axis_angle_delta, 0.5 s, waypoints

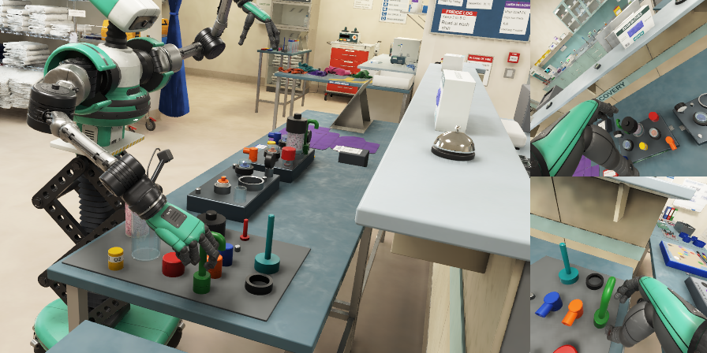R 532 -615 91, 8 38 -92, 98 -21 0, 48, tips 15 15 125, 24 78 125, 7 78 125, -10 40 66, -21 40 59. L 426 252 447, 0 0 -100, -100 0 0, 96, tips 15 12 123, 21 -106 124, 4 -106 125, -13 -107 122, -28 -104 102. Base. Camera 818 -1459 575, -18 93 -33, 97 21 8

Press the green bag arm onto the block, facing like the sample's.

right position: 0.3 1.4 -3.6; gripper: 4.8; thumb: 0.0 0.0 0.0; index: 0.0 0.0 0.0; little: 0.0 0.1 -0.1
left position: 0.0 0.0 0.0
base: 0.0 0.0 0.0
